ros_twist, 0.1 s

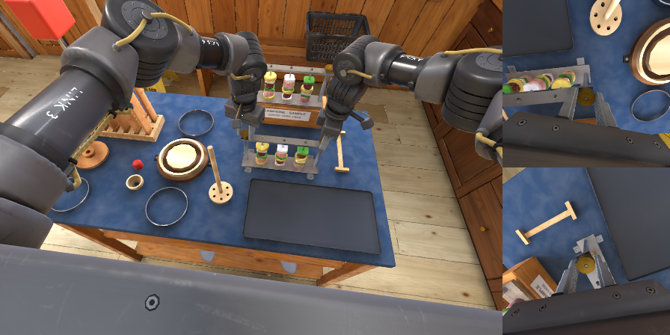R 615 -167 159, 0 0 -100, -98 22 0, 31. L 617 89 159, 0 0 -100, 34 94 0, 31. Base. Head 7 58. Camera 118 9 756, 53 6 -85, 12 -99 0

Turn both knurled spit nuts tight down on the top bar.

right_twist: {linear: {x: 0.000, y: 0.000, z: 0.000}, angular: {x: 0.00, y: 0.00, z: -1.99}}
right_gripper: {position: 0.016}
left_twist: {linear: {x: 0.000, y: 0.000, z: 0.000}, angular: {x: 0.00, y: 0.00, z: -2.12}}
left_gripper: {position: 0.016}
cmd_vel: {linear: {x: 0.000, y: 0.000}, angular: {z: 0.00}}
head: {pan: 0.00, tilt: 0.00}
